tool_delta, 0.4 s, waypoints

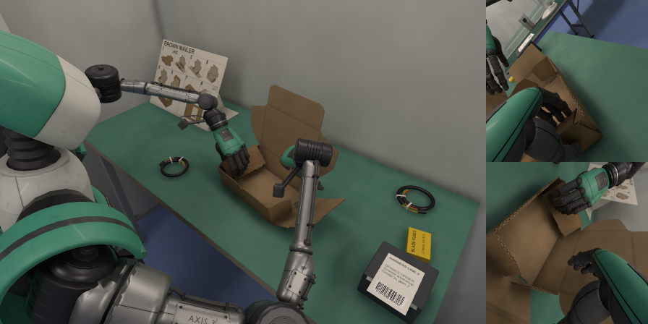R 140 543 597, 45 85 26, -57 5 82, 96, tips 15 -12 123, 21 106 124, 4 106 125, -12 107 122, -28 104 103. L -68 615 720, 8 100 -1, -54 5 84, 42, tips 16 -20 125, 21 -78 126, 4 -76 125, -13 -72 122, -28 -74 109. Base. Camera 668, -3 63 77, 100 5 0

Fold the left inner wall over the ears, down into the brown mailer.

R503500506500500500491t500512502i500488502m500493501r500494500l500495503 L500500501500500500498t500498500i499502500m500500501r500500500l500500500 B500500500
